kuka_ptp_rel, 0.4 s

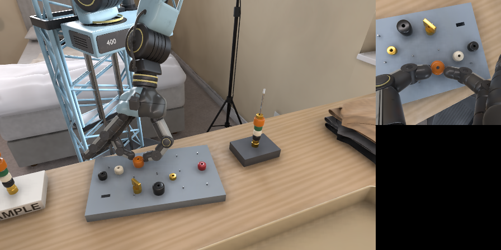R joints -17 46 -39 139 -9 -17 146, 518 -253 45, 24 -45 -86, -82 -57 6, 20, tips 0 -24 158, 30 114 166, 0 19 160, -30 115 165. Torso joints 510. Camera 929 -522 466, -56 61 -56, 75 66 -2

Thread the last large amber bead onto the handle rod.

PTP_REL {A1 -4.88, A2 -7.50, A3 -2.90, A4 1.50, A5 -4.64, A6 3.19, A7 -3.53}
GRIP(4.6)
SET_index({index_x 0.0, index_y -11.0, index_z 6.4})
SET_middle({middle_x 0.0, middle_y -1.3, middle_z 0.5})
SET_ring({ring_x 0.0, ring_y -3.3, ring_z 2.1})
